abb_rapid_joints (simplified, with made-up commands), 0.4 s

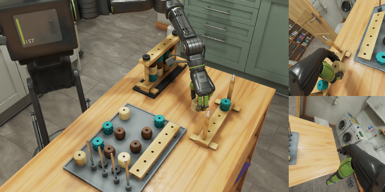R joints 91 33 -55 87 -121 100 -138, 580 -179 341, 0 0 -100, 100 0 0, 96, tips 15 -12 123, 21 106 124, 4 106 125, -13 107 122, -28 104 102. L joints 103 77 -116 82 91 -40 6, 525 508 103, 0 0 -100, -100 0 0, 34, tips 16 -19 124, 24 -68 125, 6 -69 125, -10 -43 56, -22 -42 51. Torso joints 455. Base. Camera 1302 27 938, -71 24 -66, 34 94 -2
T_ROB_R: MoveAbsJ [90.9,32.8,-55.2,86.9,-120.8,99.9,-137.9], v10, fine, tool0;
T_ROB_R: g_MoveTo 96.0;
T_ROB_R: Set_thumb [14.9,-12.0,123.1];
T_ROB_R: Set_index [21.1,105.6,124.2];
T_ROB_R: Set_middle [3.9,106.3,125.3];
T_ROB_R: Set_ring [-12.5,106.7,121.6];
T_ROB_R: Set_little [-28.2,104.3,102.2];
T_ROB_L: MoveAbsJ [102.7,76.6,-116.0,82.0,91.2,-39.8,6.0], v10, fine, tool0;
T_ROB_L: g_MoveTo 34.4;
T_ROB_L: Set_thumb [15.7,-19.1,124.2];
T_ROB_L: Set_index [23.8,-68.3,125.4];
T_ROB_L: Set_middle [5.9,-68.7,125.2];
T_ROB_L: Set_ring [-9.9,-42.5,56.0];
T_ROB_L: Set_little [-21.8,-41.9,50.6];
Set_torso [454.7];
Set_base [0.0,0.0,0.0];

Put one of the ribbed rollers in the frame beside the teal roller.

T_ROB_R: MoveAbsJ [90.9,32.9,-55.1,87.0,-120.8,100.0,-138.0], v10, fine, tool0;
T_ROB_L: MoveAbsJ [95.4,71.9,-110.4,60.7,108.1,-41.1,-14.9], v300, fine, tool0;
T_ROB_L: g_MoveTo 19.5;
T_ROB_L: Set_thumb [16.6,-32.4,121.5];
T_ROB_L: Set_index [23.0,-62.5,124.5];
T_ROB_L: Set_middle [6.4,-61.1,123.5];
T_ROB_L: Set_ring [-10.0,-43.0,55.8];
T_ROB_L: Set_little [-21.2,-41.2,51.0];
